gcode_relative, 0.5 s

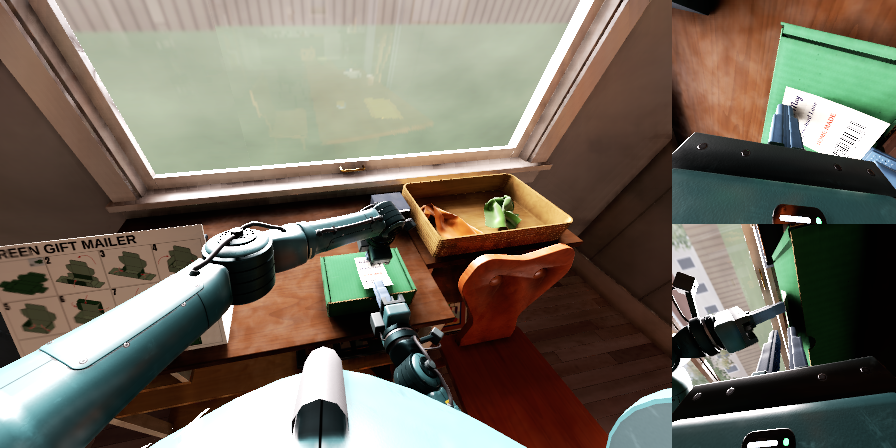R 434 -124 101, 98 12 -19, -18 -2 -98, 12. L 549 -120 87, 32 3 -95, -94 -11 -32, 0. Base. Camera 112 -3 614, 74 -3 -67, -4 -100 0

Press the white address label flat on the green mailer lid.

T1 G91 G1 X-17.6 Y-75.2 Z27.1 A-0.9 B4.8 C-0.1 S59.9
